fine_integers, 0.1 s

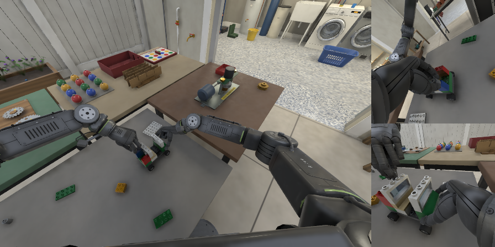R 477 87 812, -50 50 -71, 71 70 -1, 40, tips 13 3 105, 13 74 106, 5 38 53, -8 35 48, -18 34 44. L 417 185 870, -4 -15 -99, 26 95 -16, 8, tips 13 -28 104, 20 -47 105, 5 -49 105, -8 -36 47, -18 -35 43. Base. Head -4 49. Camera 132 -5 1343, 65 -5 -75, -7 -100 0
47731,8655,81208,-9283,-22010,-3738,4033,1261,299,10493,1310,7418,10586,533,3764,5271,-831,3506,4783,-1799,3392,4363,41651,18519,87033,-4160,-30862,2477,783,1328,-2784,10421,2034,-4711,10516,496,-4943,10547,-816,-3588,4695,-1807,-3469,4269,0,0,0,-742,8521

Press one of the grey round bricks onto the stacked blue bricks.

47734,8665,81205,-9279,-22009,-3754,2498,1361,1547,10532,1377,6133,10581,532,3716,5332,-837,3520,4756,-1767,3395,4363,41512,18170,86953,-4223,-30848,2408,0,1416,-3880,10092,1896,-4190,10316,474,-4251,10246,-824,-3604,4670,-1777,-3472,4269,-13,18,0,-742,8521
